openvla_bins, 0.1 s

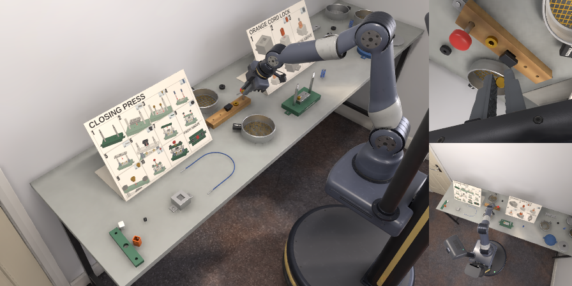R 124 -211 1517, -44 42 79, 17 91 -39, 13. Base. Camera 1060, 0 -71 -71

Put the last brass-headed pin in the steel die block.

130 127 129 135 122 116 19 128 128 128
